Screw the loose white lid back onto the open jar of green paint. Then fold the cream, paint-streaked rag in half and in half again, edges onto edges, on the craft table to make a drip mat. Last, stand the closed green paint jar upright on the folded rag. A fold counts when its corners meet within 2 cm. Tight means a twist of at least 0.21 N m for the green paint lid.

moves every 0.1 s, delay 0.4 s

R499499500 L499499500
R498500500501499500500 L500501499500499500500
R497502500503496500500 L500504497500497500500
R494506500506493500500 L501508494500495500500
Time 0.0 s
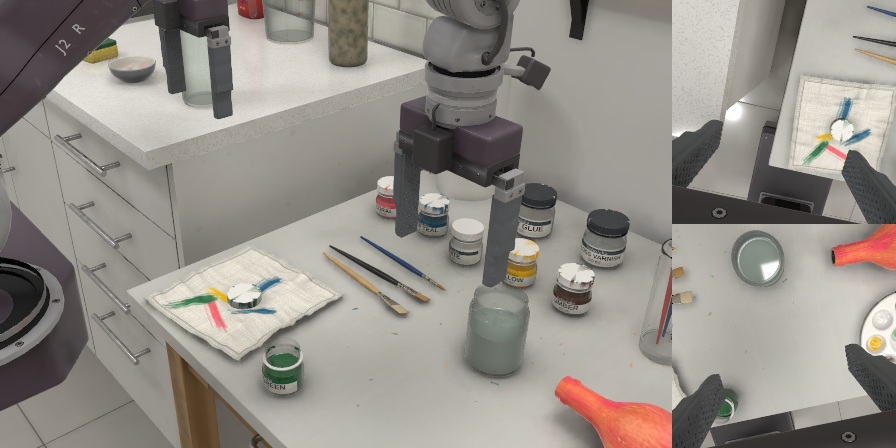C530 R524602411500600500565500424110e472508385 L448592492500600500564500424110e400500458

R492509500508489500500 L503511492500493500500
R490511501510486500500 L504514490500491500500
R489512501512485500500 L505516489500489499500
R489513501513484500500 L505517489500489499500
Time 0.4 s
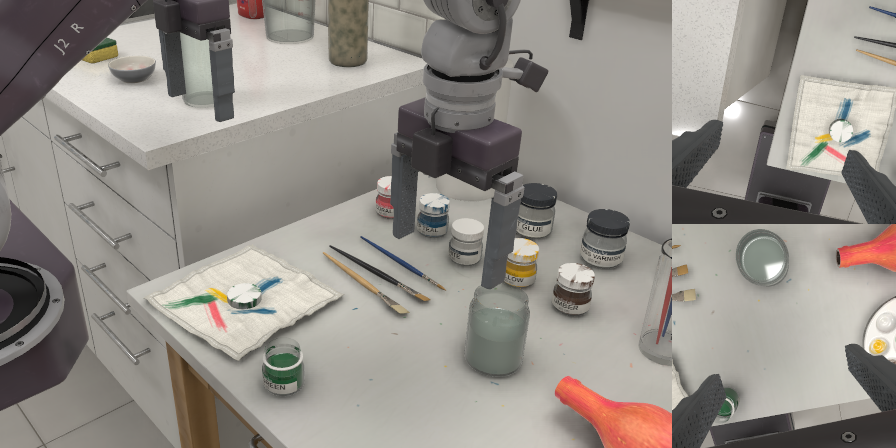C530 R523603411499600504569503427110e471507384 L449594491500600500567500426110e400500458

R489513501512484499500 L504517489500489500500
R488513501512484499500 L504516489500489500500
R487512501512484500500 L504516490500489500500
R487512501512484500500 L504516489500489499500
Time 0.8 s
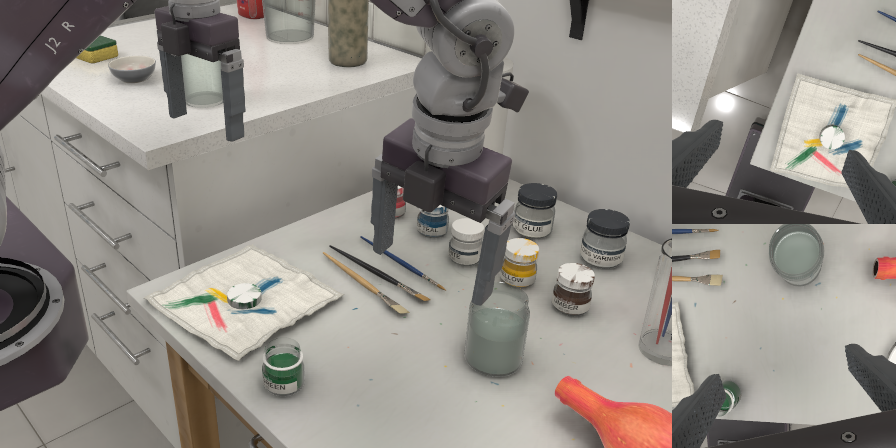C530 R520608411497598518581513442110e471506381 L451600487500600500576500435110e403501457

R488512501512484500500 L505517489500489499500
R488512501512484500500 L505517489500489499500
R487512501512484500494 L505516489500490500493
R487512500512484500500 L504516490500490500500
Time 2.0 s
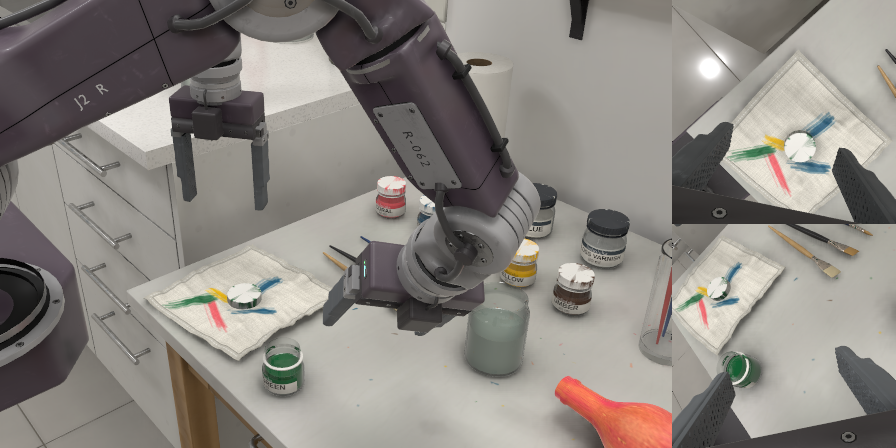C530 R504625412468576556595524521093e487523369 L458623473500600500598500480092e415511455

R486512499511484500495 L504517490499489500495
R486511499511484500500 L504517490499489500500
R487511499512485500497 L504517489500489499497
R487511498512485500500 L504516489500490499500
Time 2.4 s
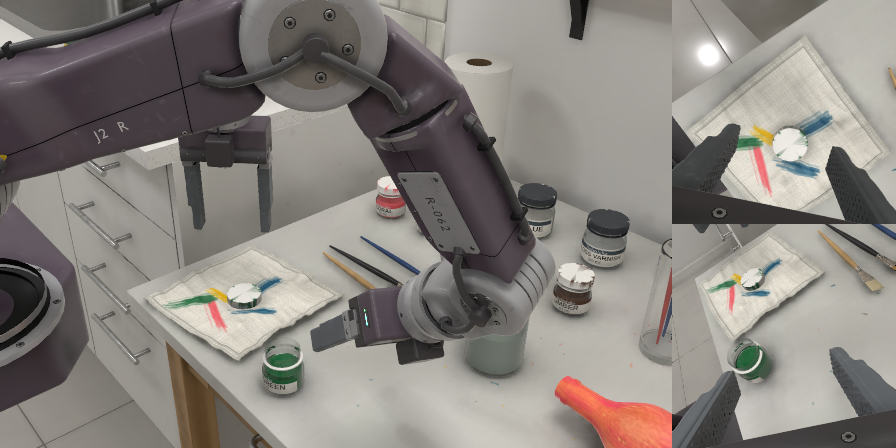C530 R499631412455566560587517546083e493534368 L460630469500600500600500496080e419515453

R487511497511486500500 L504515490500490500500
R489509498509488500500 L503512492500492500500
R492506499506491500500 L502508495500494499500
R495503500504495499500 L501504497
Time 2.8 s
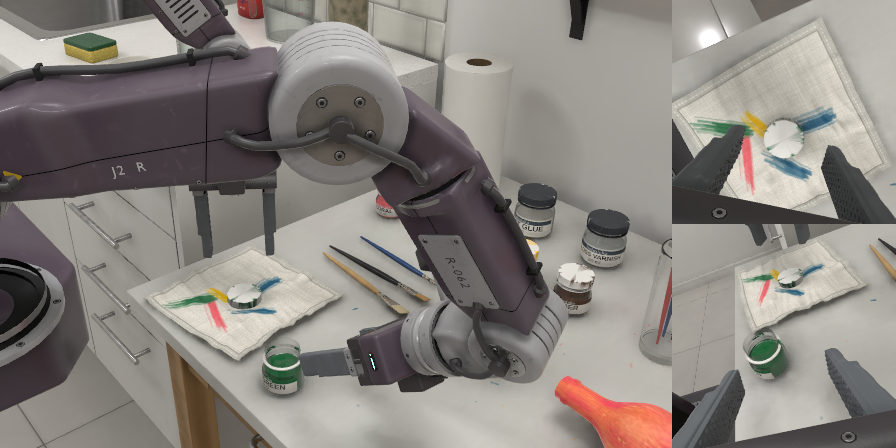C530 R494636411441555559574507567075e496547368 L463638464500600500599500511072e423520452

L499501499500499500500
R498499500500500500500
L499499500
hold
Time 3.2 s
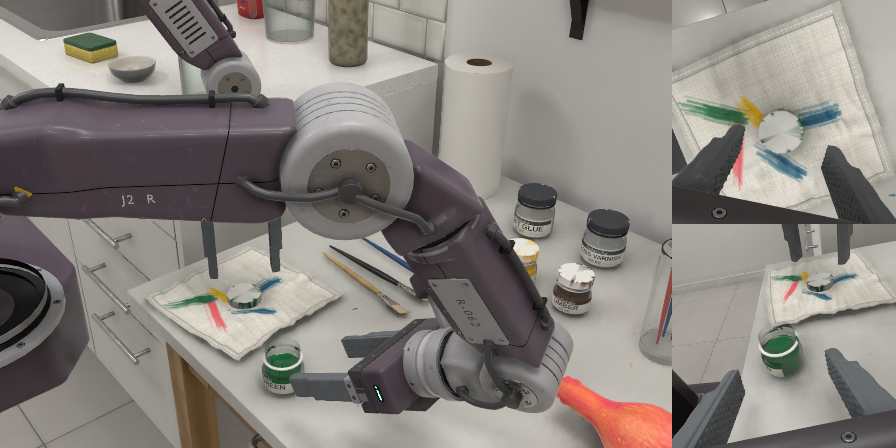C530 R491639411434550556564500577075e496555369 L464642462500600500598500521072e425523451

hold
hold
R498499500 L498499500
R498498501
hold
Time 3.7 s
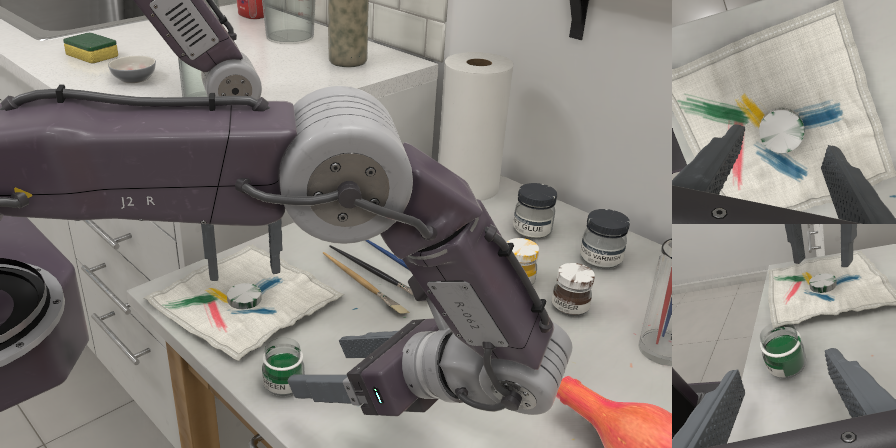C530 R491639411433550556564500577075e496555369 L464642462500600500598500521072e426524451

hold
R498499500500500500496 L498499501500500500492
R494500502 L498503501
R490503506500500499493 L497509501500500499490
R483511512 L497514501
R478519517 L497517501
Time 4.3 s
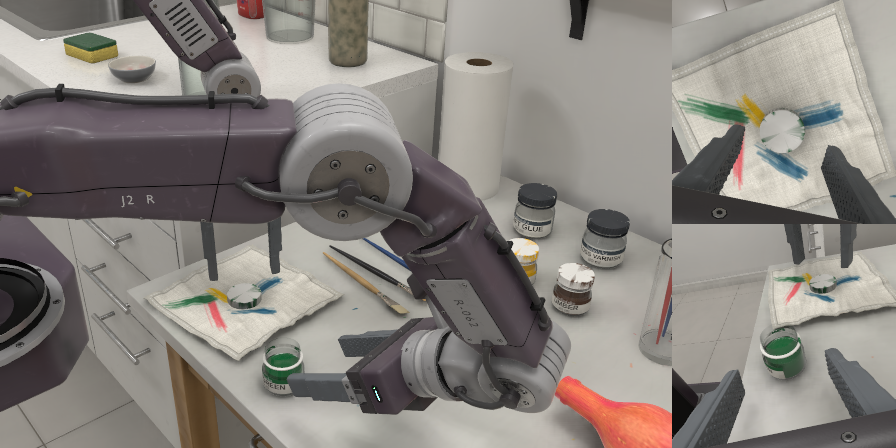C530 R491639411433550556564500577075e496555369 L464642462500600500598500521072e425524451

R478521517 L498516501
R482519514 L499513500
R486514510 L499509500500500500500
R491508506500501500497 L499506500500500500497
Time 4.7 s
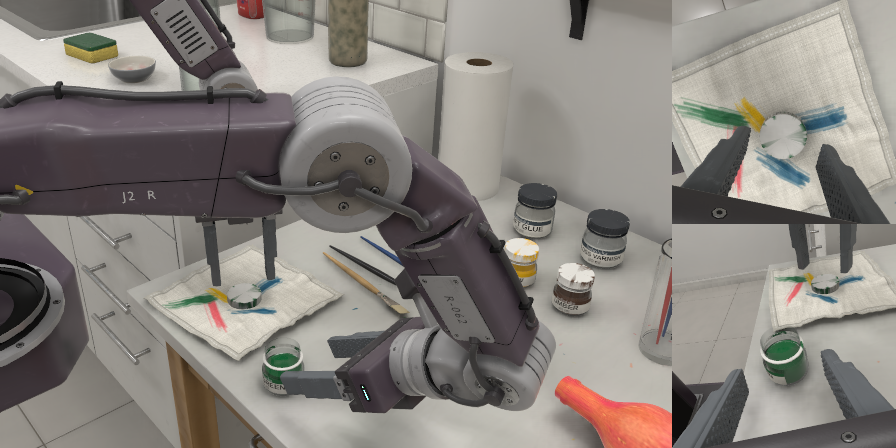C530 R486642414434550556564500577068e496555372 L463646462500600500598500521062e427527452

R495503503500501500497 L499503500
hold
hold
R499499500500500499460 L499499500500500500460
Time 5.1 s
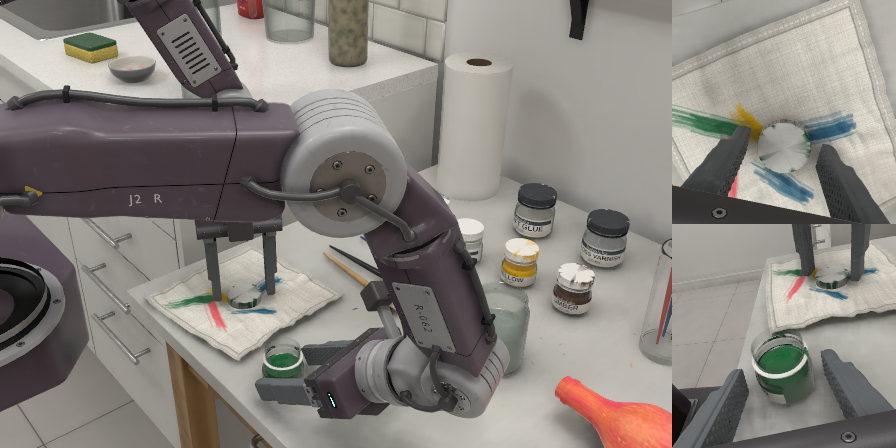C530 R479649420434550556564500577068e495559376 L463651462500600500598500521062e428531452

R499499500500500499460 L499499500500500500460
R499499500500500500490 L499499500500500500490
R499499500500500500490 L499499500500500500490
R499499500500500500490 L499498500500499500490
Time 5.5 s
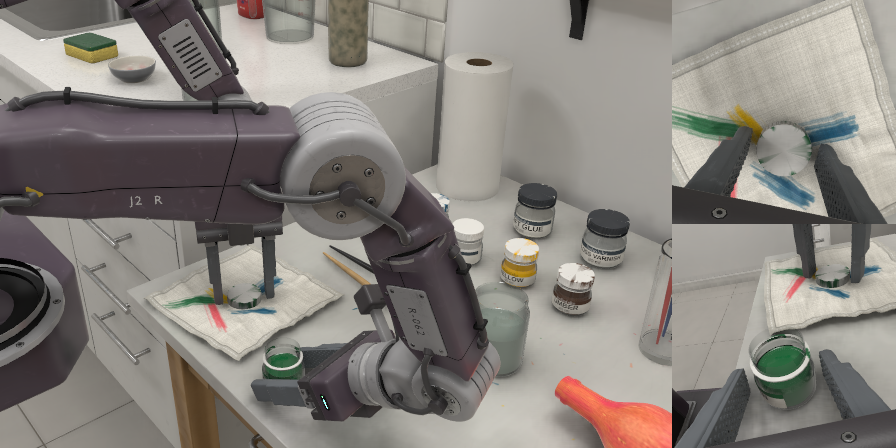C530 R479650420434550556565500576051e495559376 L463652462500600500598500521047e429531452

L499493500500498500500
L499487498500496500500
L500479493500491499500
L502474487500486499500
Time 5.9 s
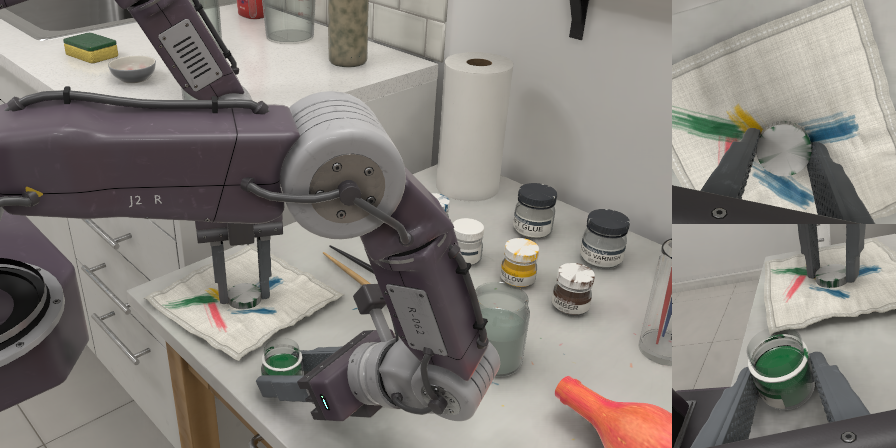C530 R479650420434550556565500576048e495559376 L463652462500600500598500521045e429531452

L505473480499483500500
L506475475499482501500
L508478471500481500500
L509481469500480500500
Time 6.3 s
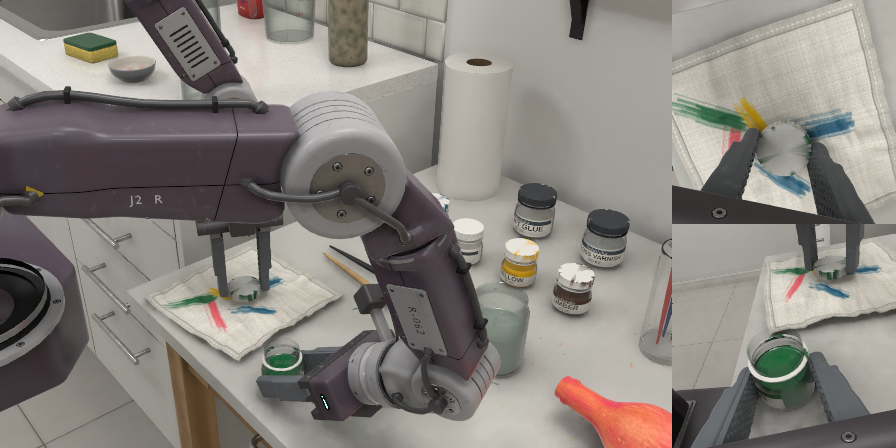C530 R479650420434550556565500576048e495559376 L464646460501600500595499530045e426525449

L509487467499480500500
L509493466499481500500
L509496464499481499500
L509497464499480499500
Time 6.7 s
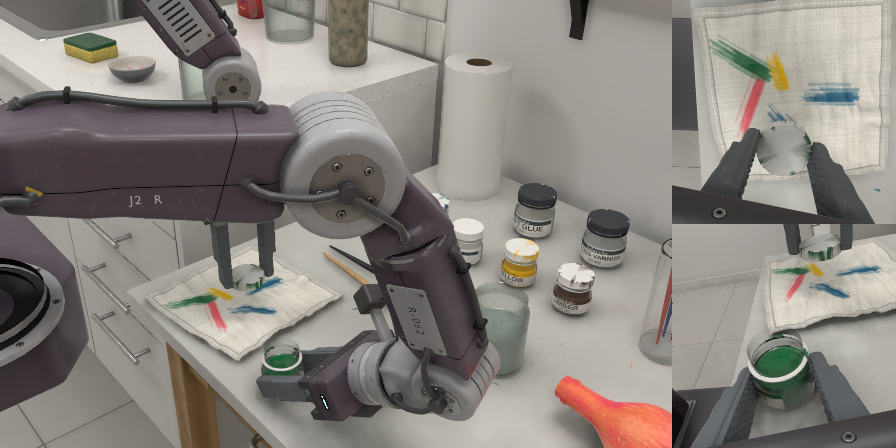C530 R479650420434550556565500576048e495559376 L467636449500600501584499555045e425519441

L509498465500481500500
L508498468500482500500
L507498476499486499500
L504499484499491499500
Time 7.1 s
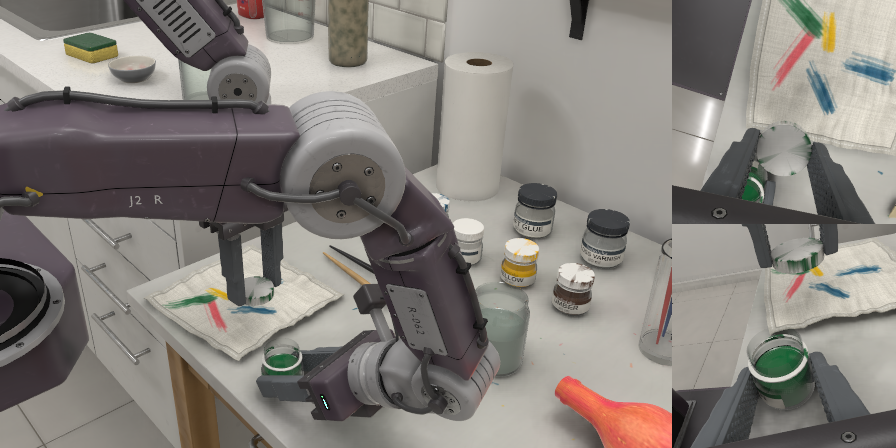C530 R479650420434550556565500576048e495559376 L471633437500600500568500573045e425519435

L501499493
L499499498500499500500
hold
L499499500
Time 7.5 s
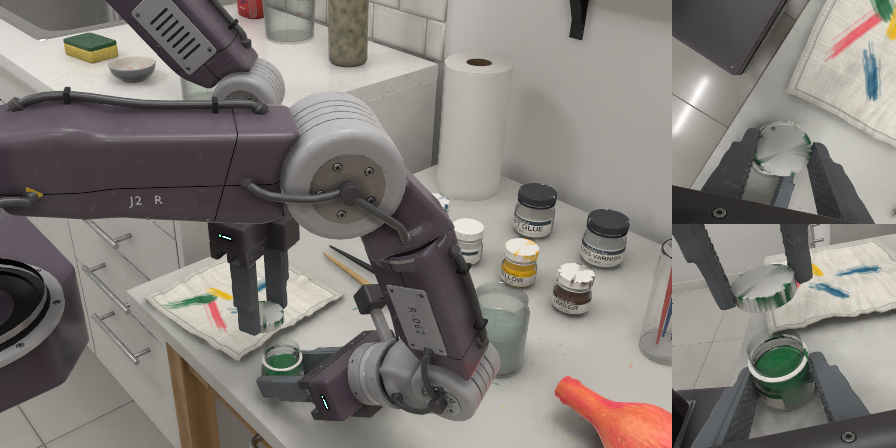C530 R479650420434550556565500576048e495559376 L475632423500600500546500589045e427522427

hold
L500500499
L503503498
L507506496
L509509494
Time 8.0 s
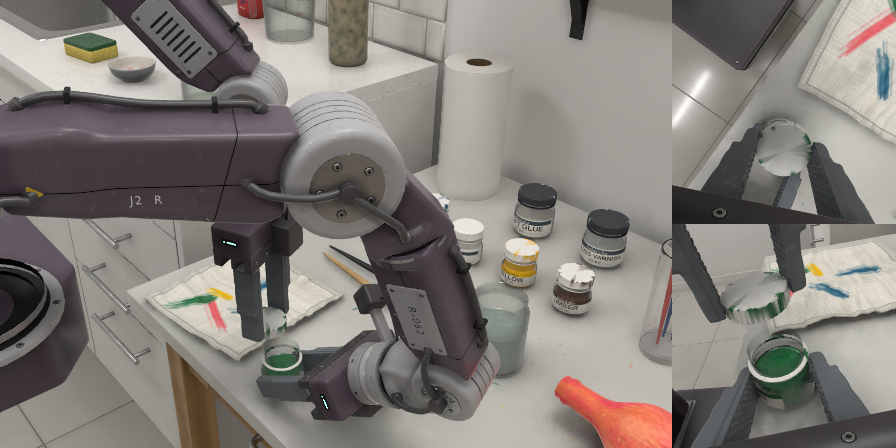C530 R479650420434550556565500576048e495559376 L475632422500600500544500590045e427522427

L508509495
L504509497
L501508499
L499507500
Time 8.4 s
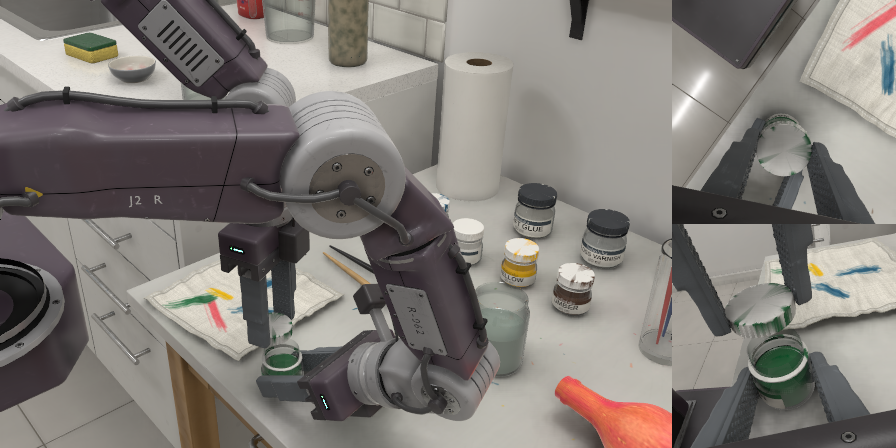C530 R479650420434550556565500576048e495559376 L478635420500600500544500590045e429526426

L498506501
L499505501
L499503500
hold
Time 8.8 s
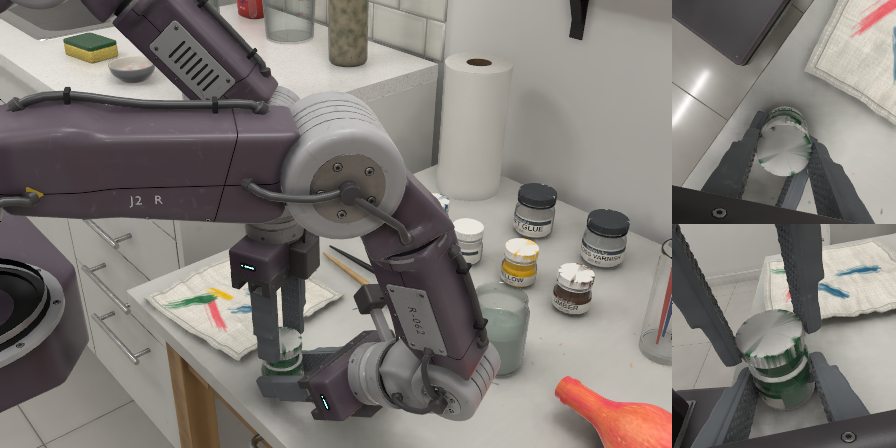C530 R479650420434550556565500576048e495559376 L480638419500600500544500590045e430529425

hold
L499500500500507500500
L499501500500521500500
L499501500500536500500
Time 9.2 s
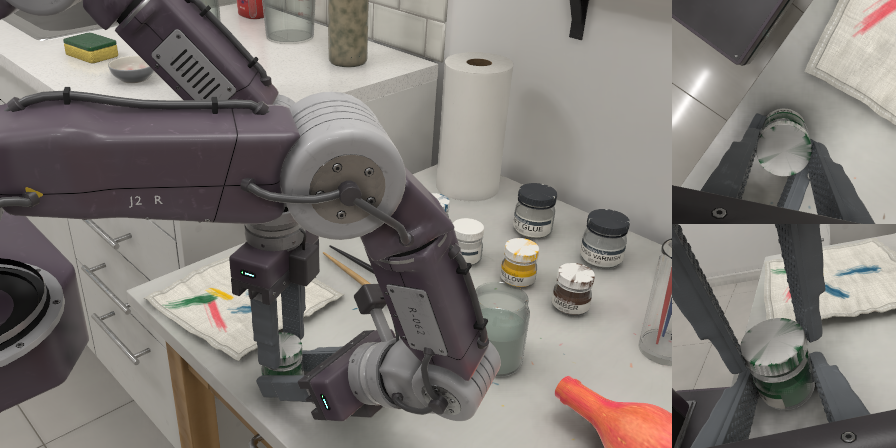C530 R479650420434550556565500576048e495559376 L480640420500600500544500590045e431531425

L499501500500547500500
L499501500500554500500
L499501500500557500500
L499501500500557500500
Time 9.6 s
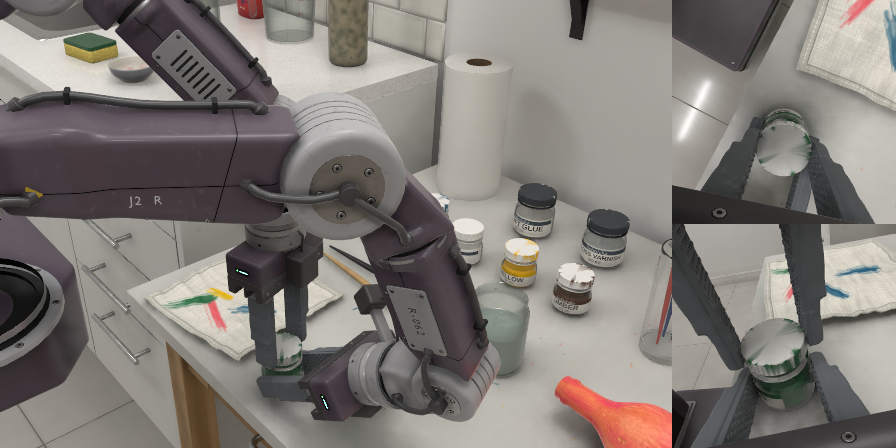C530 R479650420434550556565500576048e495559376 L480640420500600500561500579045e431531425

L499501500500557500500
L499501500500557500500
L499501500500557500500
L499501500500557500500
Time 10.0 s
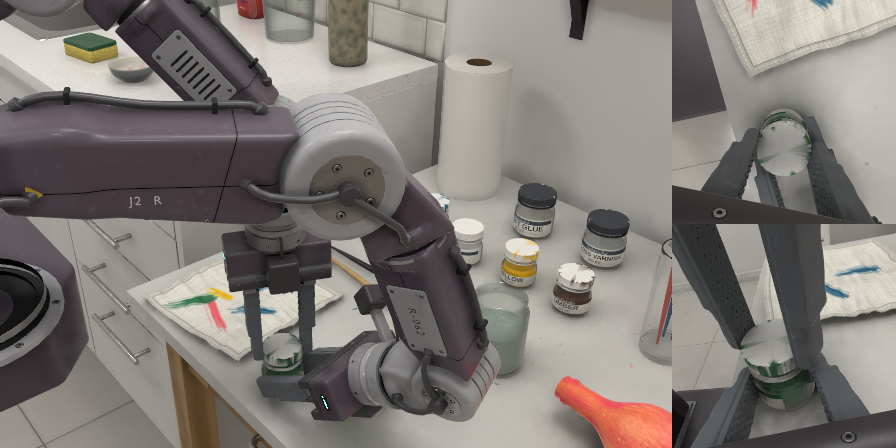C530 R479650420434550556565500576048e495559376 L480640420500600500600500505045e431531425

L499501500500557500500
L499501500500557500500
L499501500500557500500
L499501500500557499500
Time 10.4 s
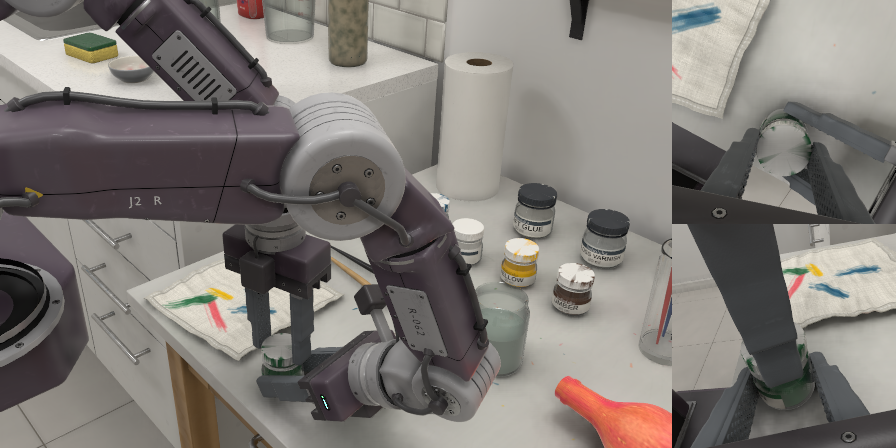C530 R479650420434550556565500576048e495559376 L480641420500600500572500431045e431531425

L499501500500557499500
L499501500501557500500
L499501500501557500500
L499502500500557500500
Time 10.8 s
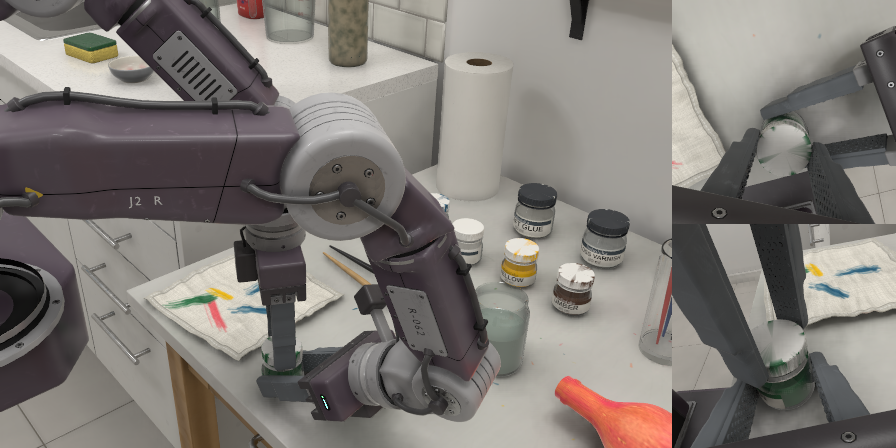C530 R479650420434550556565500576048e495559376 L480641420500600500499500400045e431531425

L499501500500557500500
L499501500500557499500
L499501500500557499500
L499501500501551499500
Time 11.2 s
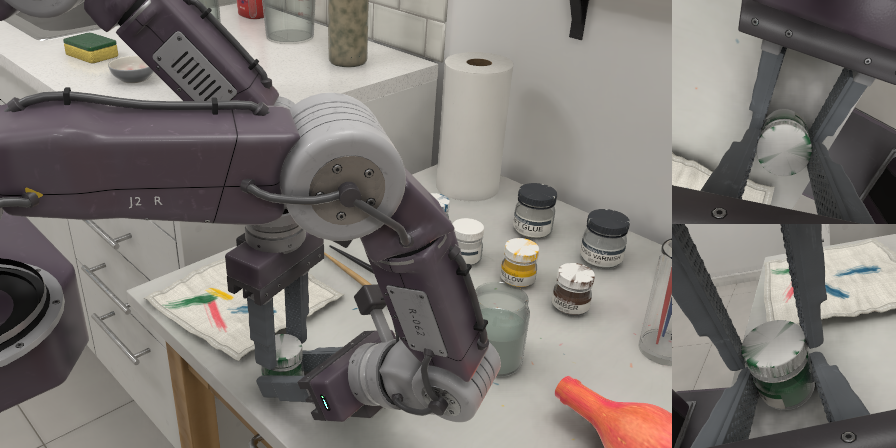C530 R479650420434550556565500576048e495559376 L480641420500600500427500432045e431531425

L499501500501541500500
L499501500500531500500
L499501500500522500500
L499501500500514499500
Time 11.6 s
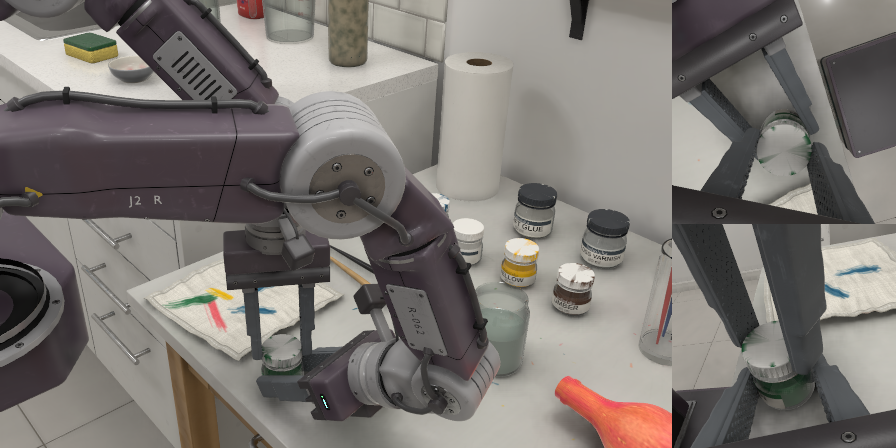C530 R479650420434550556565500576048e495559376 L480641420500600500400500495045e431531425

hold
hold
L499501500500502500500
hold
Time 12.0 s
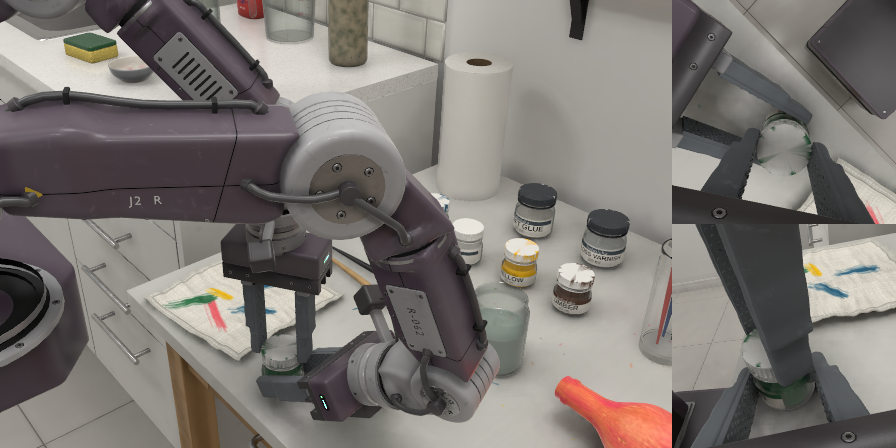C530 R479650420435550557566500576048e495559376 L480641420500600500406500535045e431531425

hold
R499499501500498499522 L499500500500501500520
L499499500
R499497500 L499495500500500499500
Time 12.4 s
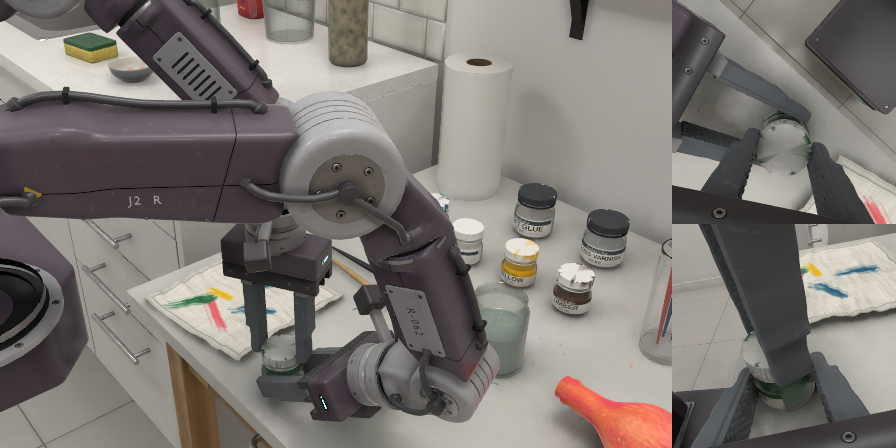C530 R479650420435550557566500575048e495559376 L480641420500600500407500536045e431531425

R500495499 L498490501500498499511
R501491498499500499500 L497485506500494500500
R501488497 L496483514500490500496
R502486497498500498500 L495486524500486500500
R502486497498500498500 L493491533500484500496
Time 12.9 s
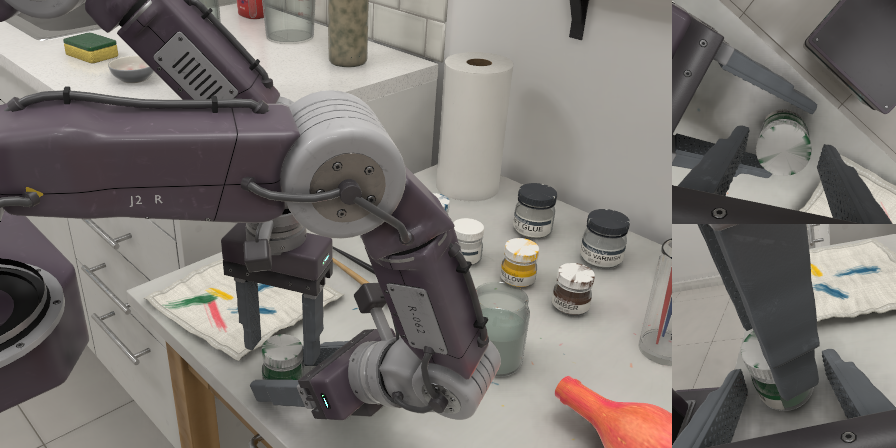C530 R479650420434550556565500576070e495558376 L480640420500600500407500536065e431531425

R502485498498500497500 L492494538500483500500
R501485499497500497497 L492495539500482500496
R499485500496499496500 L493497539500482500500
R497486501496499495500 L492501540500482501496
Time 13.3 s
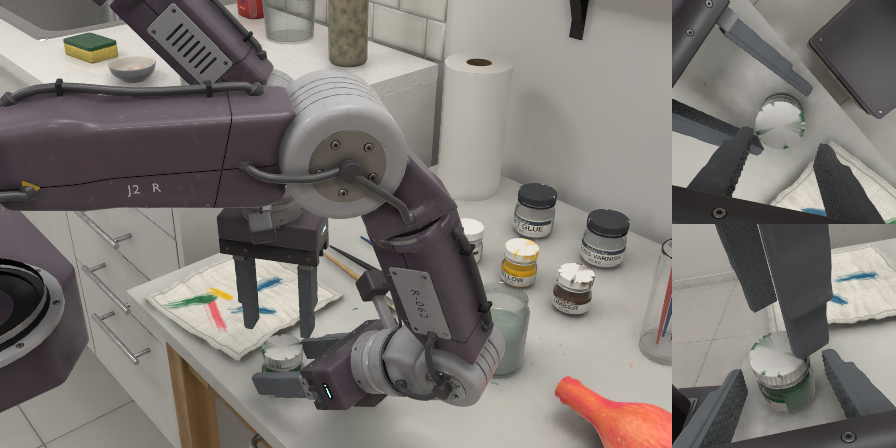C530 R480645419435553555565500576070e495551376 L478634427501600500402501520053e428525431

R496486501495500494500 L492505542500482500500
R497487502494500493495 L492507542501482500495
R498488504494500493500 L492508542501483500500
R499489507495500494497 L492508542501483500496
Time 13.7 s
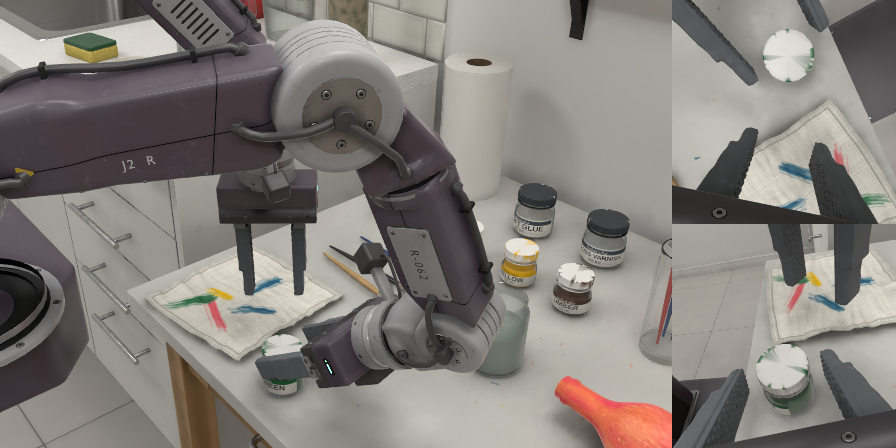C530 R481639419438559552564500576067e493541377 L476633443501600499400501494045e427523440

R501493512495500494500 L492508542501482500500
R503497517495500494497 L492509542500482500496
R504499521495500494500 L492508542500482500500
R505500523495500494497 L492508542501482500500
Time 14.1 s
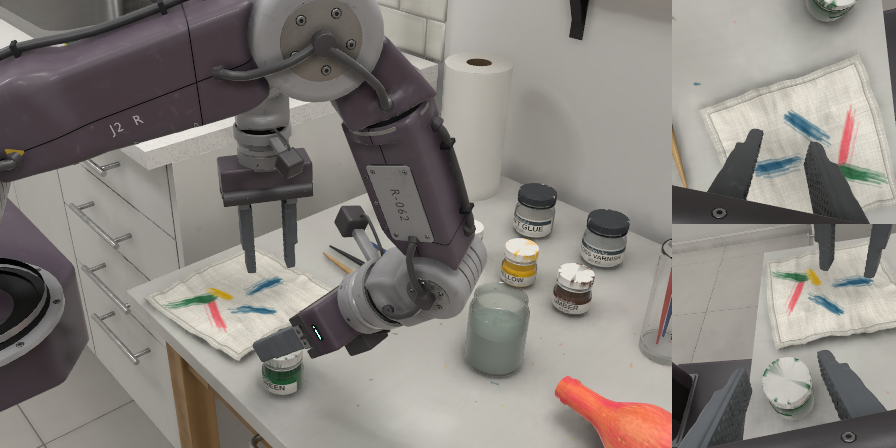C530 R480634420444568547565500576059e489530380 L473636461500600499405500469036e426525451

R505501523495500494500 L492508540501483500500
R505501523496500494496 L493507537501485500500
R506501522496500494500 L495505528501488500500
R506500522495500494497 L496503518501492499497
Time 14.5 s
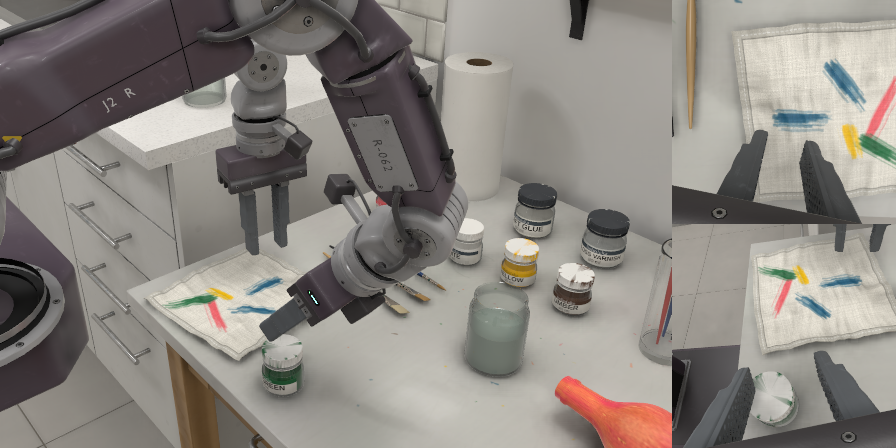C530 R482633427450576542565500576053e484526387 L470640479500600499416500445032e425531461

R506501522495500493500 L498501509501496499497
R505501522495500493500 L499500503500499500497
R505501522495501494500 L499499500
R505501521495501494496
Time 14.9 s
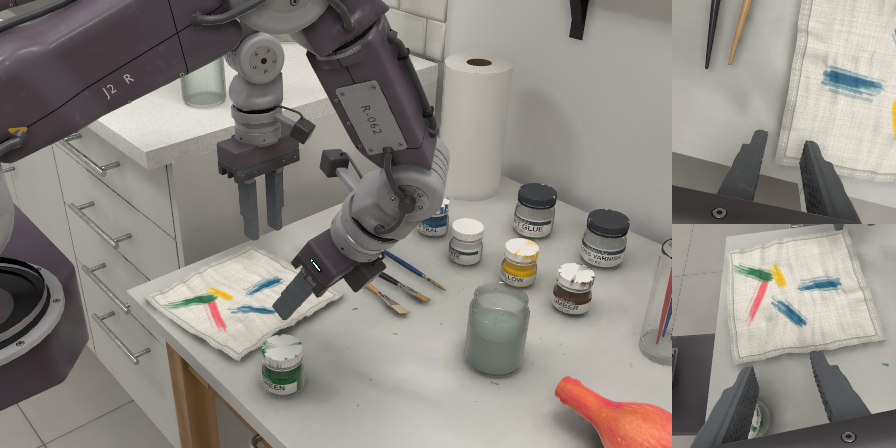C530 R484634437457583536564500577046e480526395 L468643492500600499429500429032e424535468

R505502518496500493500
R505504515495500493500
R504505513495501494500
R503505513495501493495
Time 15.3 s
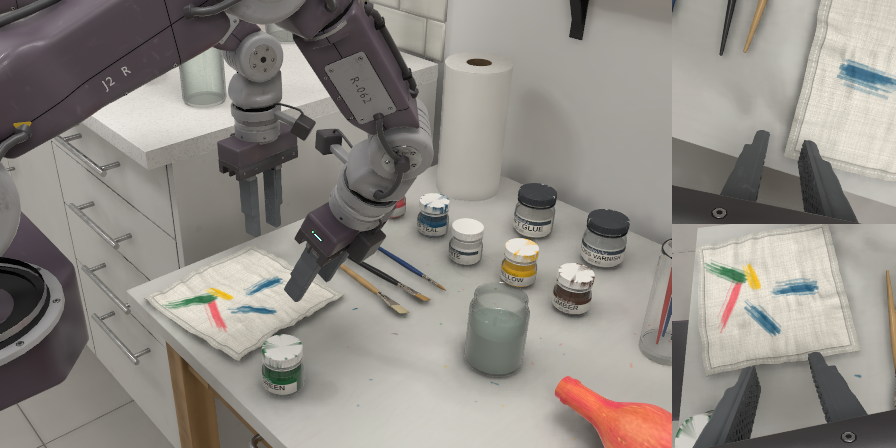C530 R487635447465589529565501576042e476526402 L467643494500600499431500428029e423536468

R503504512495501493500
R503504512495501493500
R504505512494501493500
R503505512494501493496
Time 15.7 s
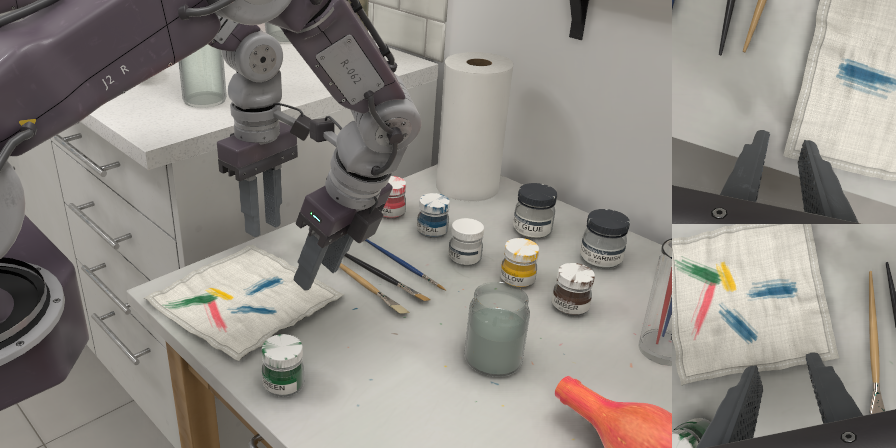C530 R489637453473594523565500576037e473528407 L467643494500600500430500428029e423536468

R503505512495501493500
R503505512495501494500
R504504512495501494500
R503504512495501493497
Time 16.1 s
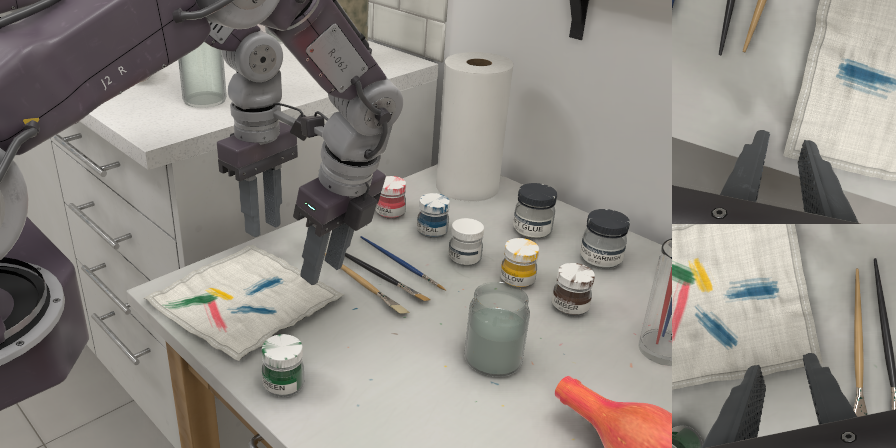C530 R491639458483597515566500575033e469532412 L467643494500600500430500428029e423536468

R503504511495500493500
R503504510495500494500
R502503508496501496500
R501502505498501497500
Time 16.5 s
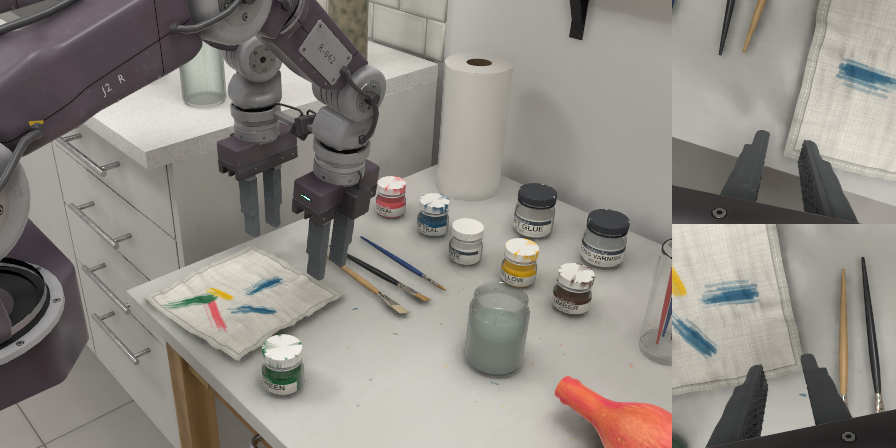C530 R493641464492599507567500574030e466537417 L467643494500600500430500428029e423536468

R500500501499500498500
R500499499
hold
hold
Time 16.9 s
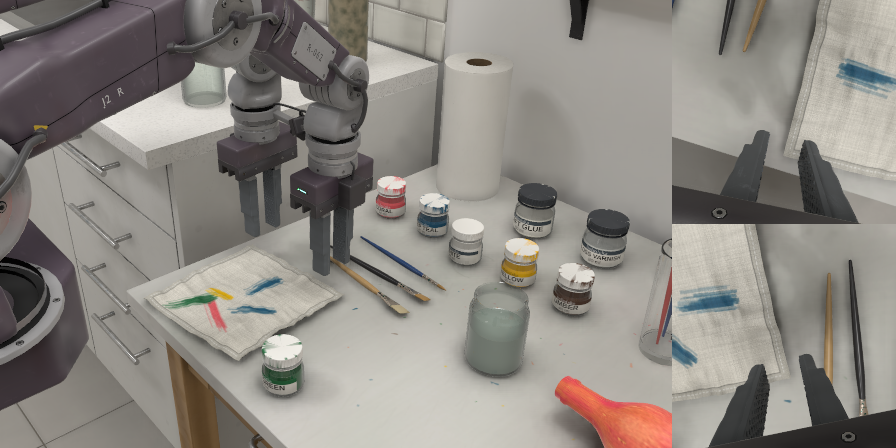C530 R494643468499600500568500574030e463544421 L467643494500600500430500428029e423536468

hold
hold
L500499499
R500499498 L500499498
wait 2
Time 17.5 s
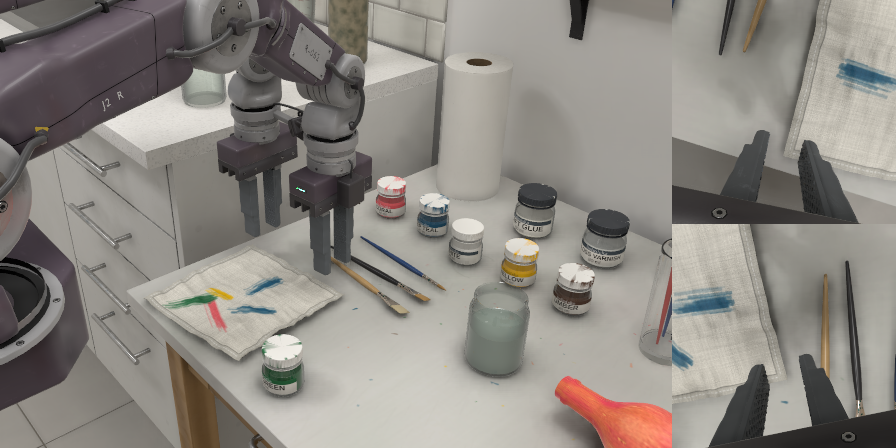C530 R494643468500600500567500574030e463544421 L467643494500600500430500428029e423536468

hold
R498507498500501500500 L497507499
R497515497 L495514498501499500500
R497521497500501500500 L495520498
R498521497501501500500 L497520498
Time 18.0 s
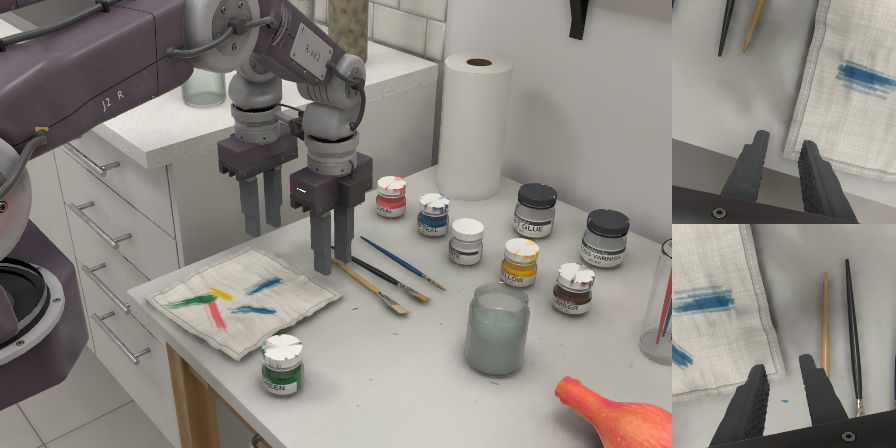C530 R494643468500600500567500574030e463544421 L467643494500600500430500428029e424536468

R499517498501501500500 L498516499
R499509499 L499509499
R499504499 L499503499
L499501499
